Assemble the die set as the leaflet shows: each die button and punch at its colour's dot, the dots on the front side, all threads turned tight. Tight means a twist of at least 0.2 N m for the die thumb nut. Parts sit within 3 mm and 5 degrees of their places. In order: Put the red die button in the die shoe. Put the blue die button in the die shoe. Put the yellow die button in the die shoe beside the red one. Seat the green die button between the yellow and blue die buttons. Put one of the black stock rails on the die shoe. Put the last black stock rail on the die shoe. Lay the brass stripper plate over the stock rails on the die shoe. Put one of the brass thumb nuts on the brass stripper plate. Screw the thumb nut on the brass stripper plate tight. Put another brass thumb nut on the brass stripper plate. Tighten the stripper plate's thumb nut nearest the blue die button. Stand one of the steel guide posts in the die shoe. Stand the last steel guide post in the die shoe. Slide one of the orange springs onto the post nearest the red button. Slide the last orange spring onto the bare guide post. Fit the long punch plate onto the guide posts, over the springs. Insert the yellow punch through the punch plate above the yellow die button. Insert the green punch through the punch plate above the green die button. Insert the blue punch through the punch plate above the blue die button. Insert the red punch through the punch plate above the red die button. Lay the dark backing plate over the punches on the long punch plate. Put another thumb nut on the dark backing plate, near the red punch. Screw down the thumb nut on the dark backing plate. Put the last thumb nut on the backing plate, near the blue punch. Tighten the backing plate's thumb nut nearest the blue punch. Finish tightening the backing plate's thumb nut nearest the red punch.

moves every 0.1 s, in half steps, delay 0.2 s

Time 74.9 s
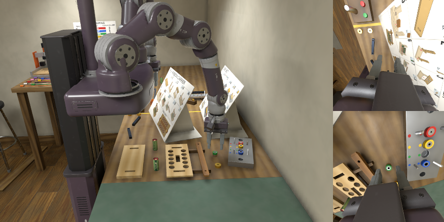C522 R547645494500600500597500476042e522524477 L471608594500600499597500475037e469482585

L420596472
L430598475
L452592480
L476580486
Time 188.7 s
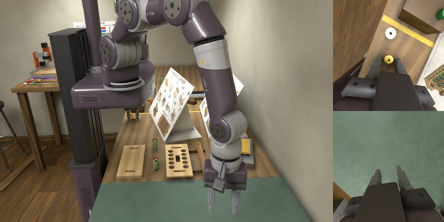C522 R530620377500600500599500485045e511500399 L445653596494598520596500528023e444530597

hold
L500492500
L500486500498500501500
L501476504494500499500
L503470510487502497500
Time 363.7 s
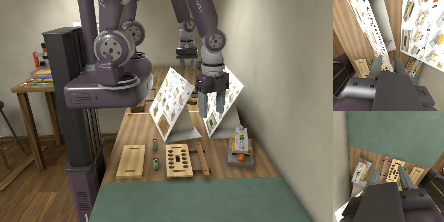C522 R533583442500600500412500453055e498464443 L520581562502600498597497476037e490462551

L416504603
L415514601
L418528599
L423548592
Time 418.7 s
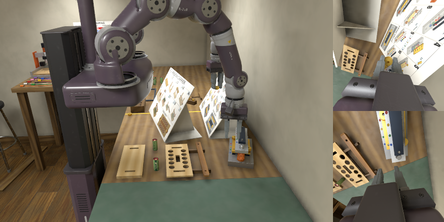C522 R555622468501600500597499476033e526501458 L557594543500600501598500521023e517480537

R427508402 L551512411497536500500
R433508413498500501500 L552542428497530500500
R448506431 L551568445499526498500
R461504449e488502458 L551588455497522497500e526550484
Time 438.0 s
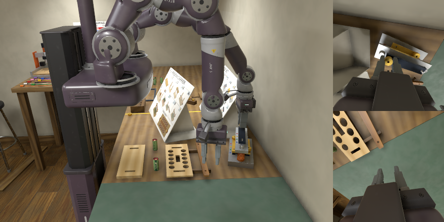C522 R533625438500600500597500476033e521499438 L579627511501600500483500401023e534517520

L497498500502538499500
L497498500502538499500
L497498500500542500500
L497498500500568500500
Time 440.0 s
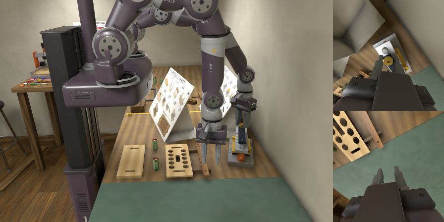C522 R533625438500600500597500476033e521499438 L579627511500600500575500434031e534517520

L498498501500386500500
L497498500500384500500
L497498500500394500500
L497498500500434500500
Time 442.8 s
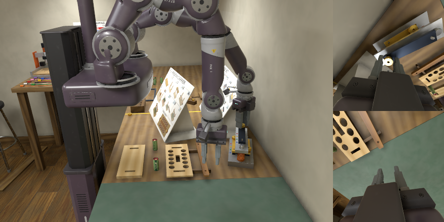C522 R533625438500600500597500476033e521499438 L579627511501600500420501440032e534517520

L498498501500386500500
L498498501499384498500
L497498500499386498500
L496498501500386500500
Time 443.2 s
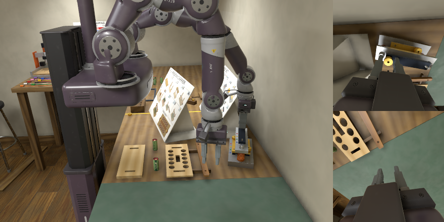C522 R533625438500600500597500476033e521499438 L580627511501600500499500400032e534517520

L498498501500386500500
L498498501500386500500
L498498501499386498500
L497498500499386498500
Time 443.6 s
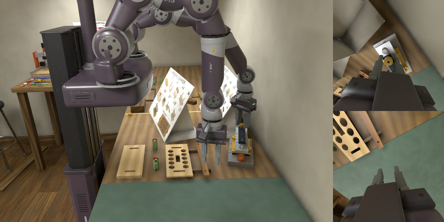C522 R533625438500600500597500476033e521499438 L579627511500600500575500434032e534517520

L497498500500386500500
L497498500500386500500
L498498501499392498500
L498498501499434498500
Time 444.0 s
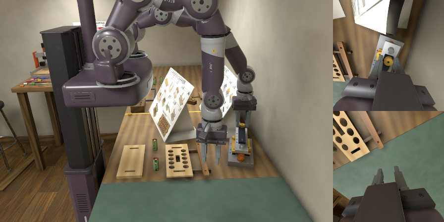C522 R533625438500600500597500476033e521499438 L579627511500600500599500513032e534517520

L498498501500476500500
hold
L497498500500500500500
hold
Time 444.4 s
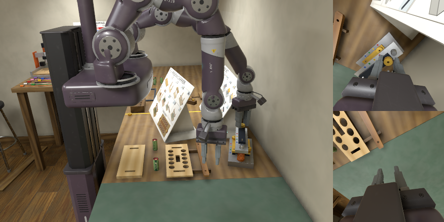C522 R533625438500600500597500476033e521499438 L579627511500600500591500542032e534517520

L497498500500508500489
L498498501500548500500
L498498501500590500500
L498498501500610500500
L498498501500614500500
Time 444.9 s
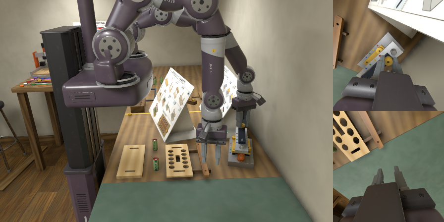C522 R533625438500600500597500476033e521499438 L579627511500600500598500519023e534517520

L498498501500616500500
L498498501500616500500
L498498501500616500500
L498498501500614500500
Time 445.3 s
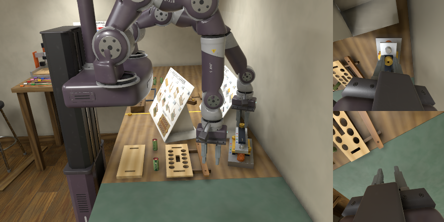C522 R533625438500600500597500476033e521499438 L579627511500600500579500439023e534517520

L498498501500614500500
L498498501500614500500
L498498501500616500500
L498498501502616499500
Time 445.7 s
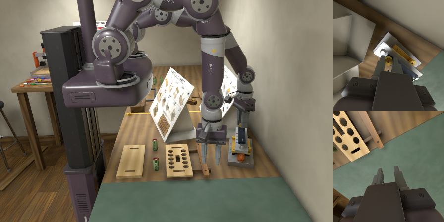C522 R533625438500600500597500476033e521499438 L579627511500600500507500400023e534517520

L498498501502614499500
L498500501500606500508
L498500501500568500500
L497498503500524500500
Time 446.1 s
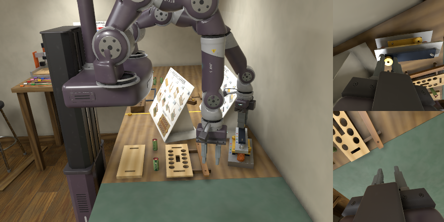C522 R533625438500600500597500476033e521499438 L579627511501600500430501429023e534517520

L496498501
L497498500500492500500
L497498500500452500500
L498498501500410500500
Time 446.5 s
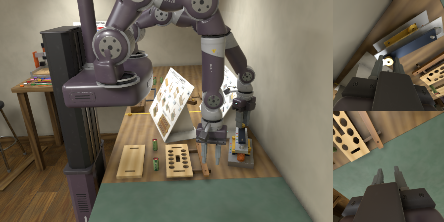C522 R533625438500600500597500476033e521499438 L579627511500600500417500444031e534517520

L498498501500390500500
L497498500500386500500
L497498500500384500500
L497498500500384500500
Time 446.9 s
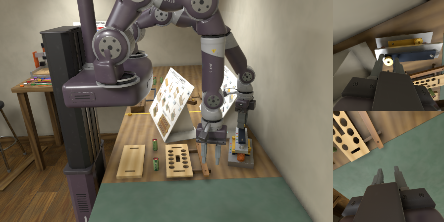C522 R533625438500600500597500476033e521499438 L580627511500600500467500405031e534518520

L498498501499386498500
L497498503499386498500
L497498503500386500500
L497498500500384500500
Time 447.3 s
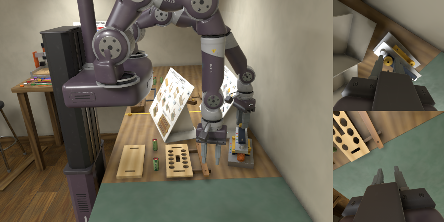C522 R533625438500600500597500476033e521499438 L579627511501600500550500413031e534517520

L499498498500384500500
L497498500500386500500
L498498501499386498500
L498498501499394498500
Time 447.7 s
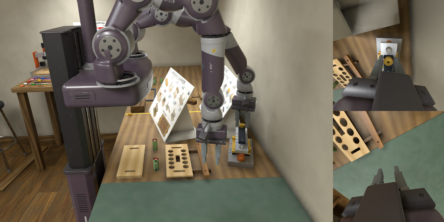C522 R533625438500600500597500476033e521499438 L579627511500600500598500481031e534518520

L498498501500434500500
L497498500500476500500
hold
hold
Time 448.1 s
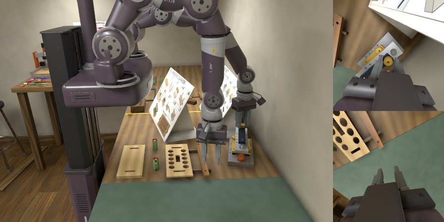C522 R533625438500600500597500476033e521499438 L579627511500600500592500540031e534517520

L498498501500548500490
L498498501502596499500
L497498503502614499500
L498498501500614500500
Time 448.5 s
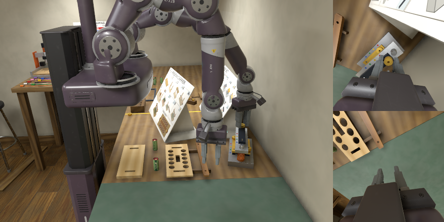C522 R533625438500600500597500476033e521499438 L579627511500600500598500520024e534517520

L498498501500616500496
L498498501500616500500
L498498501500614500500
L498498501500614500500
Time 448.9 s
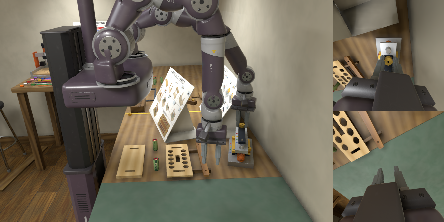C522 R533625438500600500597500476033e521499438 L579627511501600500579499439025e534517520

L498498501502614499500
L498498501502614499500
L498498501503614500500
L498498501501616502500
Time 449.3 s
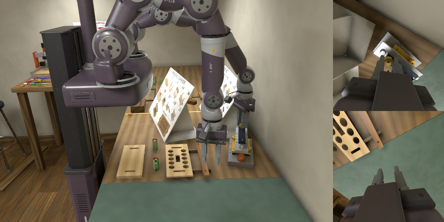C522 R533625438500600500597500476033e521499438 L579627511501600500506500400025e534517520

L498498501500616500500
L498498501500606500500
L498498501502566499500
L498498501502524499500
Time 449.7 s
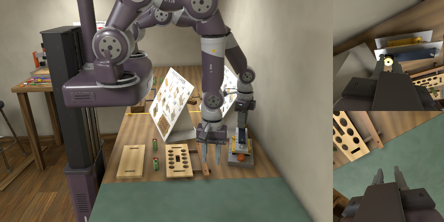C522 R533625438500600500597500476033e521499438 L579627511500600500429500429025e534518520

hold
hold
L497498500500500500510
L497498500500500500508
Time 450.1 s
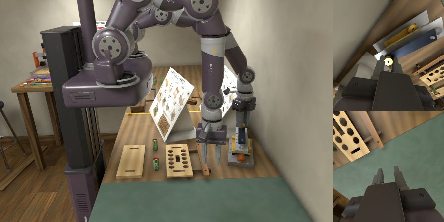C522 R533625438500600500597500476033e521499438 L579627511501600500417501445025e534518520

hold
hold
L497496503
L495476504
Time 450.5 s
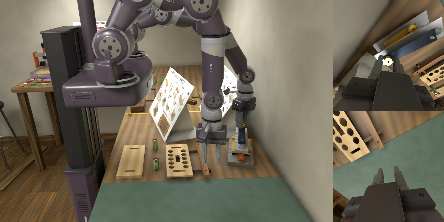C522 R533625438500600500597500476033e521499438 L579627511501600500417501445033e534517520

L494452505500498500500
L492420509500496500500
L487396516500494500500
L482378520500490500500
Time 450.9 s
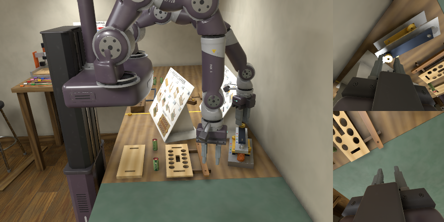C522 R533625438500600500597500476033e521499438 L579620512501600500417501444033e533508521

L479372522498488501500
L476376525500488503500
L476388528500488503503
L468412537501484502500
